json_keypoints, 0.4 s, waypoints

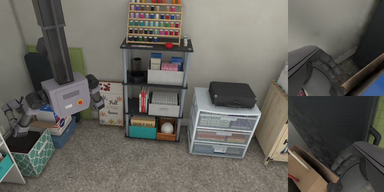R 531 -140 459, 9 66 -75, 87 -41 -26, 28, tips 15 26 124, 22 69 125, 5 69 125, -13 69 122, -33 69 109. L 562 238 447, 1 -63 -78, -88 -37 28, 28, tips 15 -25 124, 22 -69 125, 5 -68 125, -13 -69 122, -33 -69 110. Base. Camera -1379 400 1679, 64 -54 -55, -64 -77 1
{"right": {"points": [519.7, -219.8, 548.6, 509.7, -130.6, 465.4, 551.7, -150.3, 453.1], "thumb": [14.7, 25.7, 124.5], "index": [22.4, 68.6, 125.2], "middle": [5.0, 68.6, 125.3], "ring": [-12.7, 68.8, 121.7], "little": [-32.7, 69.1, 109.0]}, "left": {"points": [559.9, 313.4, 541.0, 540.3, 229.3, 454.2, 582.9, 247.3, 440.6], "thumb": [15.3, -25.3, 124.0], "index": [22.4, -68.6, 125.1], "middle": [5.0, -68.4, 125.4], "ring": [-12.7, -68.8, 121.8], "little": [-32.7, -69.4, 109.7]}, "base": [0.0, 0.0, 0.000]}

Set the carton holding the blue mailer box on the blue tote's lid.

{"right": {"points": [489.5, -230.7, 596.0, 478.0, -141.0, 513.6, 519.9, -160.1, 500.8], "thumb": [14.8, 26.2, 124.5], "index": [22.6, 68.9, 125.1], "middle": [5.0, 68.0, 125.3], "ring": [-12.9, 68.2, 121.7], "little": [-32.7, 68.8, 108.9]}, "left": {"points": [545.8, 340.9, 588.7, 526.4, 256.5, 502.2, 569.1, 274.4, 488.6], "thumb": [14.9, -25.0, 123.9], "index": [22.4, -68.9, 125.9], "middle": [5.0, -68.1, 125.6], "ring": [-13.0, -69.0, 122.1], "little": [-33.1, -69.4, 109.7]}, "base": [-0.4, -0.4, 0.000]}
